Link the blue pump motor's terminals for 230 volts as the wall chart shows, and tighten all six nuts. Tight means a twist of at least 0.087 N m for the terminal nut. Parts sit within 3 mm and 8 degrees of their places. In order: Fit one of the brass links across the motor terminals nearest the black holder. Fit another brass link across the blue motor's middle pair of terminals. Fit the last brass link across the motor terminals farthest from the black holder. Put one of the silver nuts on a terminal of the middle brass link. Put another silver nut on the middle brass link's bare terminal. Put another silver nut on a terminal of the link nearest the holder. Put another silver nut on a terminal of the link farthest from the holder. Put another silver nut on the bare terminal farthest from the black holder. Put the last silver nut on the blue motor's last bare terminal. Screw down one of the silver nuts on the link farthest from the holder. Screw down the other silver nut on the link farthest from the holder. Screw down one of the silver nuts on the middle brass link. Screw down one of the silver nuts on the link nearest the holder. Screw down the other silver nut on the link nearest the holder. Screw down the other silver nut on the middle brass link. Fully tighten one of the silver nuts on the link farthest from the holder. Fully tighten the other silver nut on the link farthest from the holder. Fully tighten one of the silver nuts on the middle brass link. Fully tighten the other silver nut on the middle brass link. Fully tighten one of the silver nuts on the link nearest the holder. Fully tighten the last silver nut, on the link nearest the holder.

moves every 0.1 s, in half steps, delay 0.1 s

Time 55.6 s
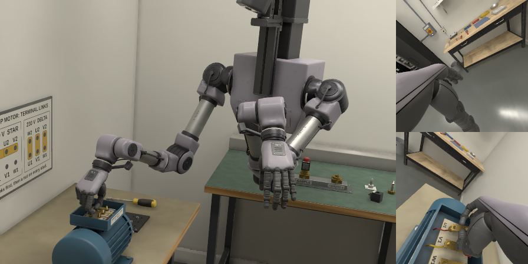C515 R429671614500600500456500410002t515533608i522556610m505545565r488542557l472539552e493646691 L552617541500600500495500600096t515512623i526395624m505394625r484394622l460398603e568629615

R500500498
hold
R502500500
R500502502
hold
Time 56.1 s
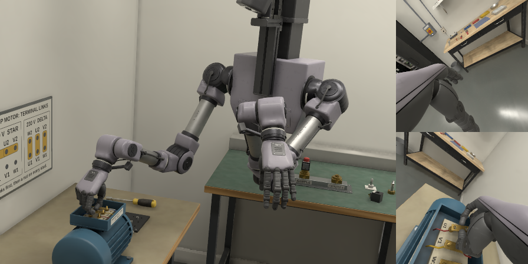C515 R429671614500600500456500410002t515533608i522556610m505545565r488542557l472539552e493646690 L552617541500600500495500600096t515512623i526395624m505394625r484394622l460398603e568629615

R498500502
R498500500
hold
R500500498
hold
